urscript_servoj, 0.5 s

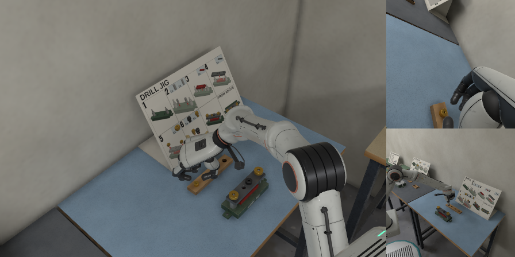R joints 12 31 91 -116 -60 88, 707 -5 42, 14 -4 -99, 43 90 2, 16, tips 24 40 155, 24 93 156, 9 62 105, -14 57 93, -30 56 84. Torso joints 472. Base. Camera -98 388 1082, 67 -32 -67, -47 -88 -4
servoj([0.2121, 0.5387, 1.5889, -2.0309, -1.0422, 1.5317])
rq_move(225)
set_thumb([0.024, 0.040, 0.155])
set_index([0.024, 0.093, 0.156])
set_middle([0.009, 0.062, 0.105])
set_ring([-0.014, 0.057, 0.093])
set_little([-0.030, 0.056, 0.084])
set_torso([0.472])
set_base([0.000, 0.000, 0.0000])

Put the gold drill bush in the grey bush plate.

servoj([0.2156, 0.5450, 1.5938, -2.0066, -1.0355, 1.4987])
rq_move(224)
set_middle([0.009, 0.062, 0.106])
set_base([0.000, 0.000, 0.0004])
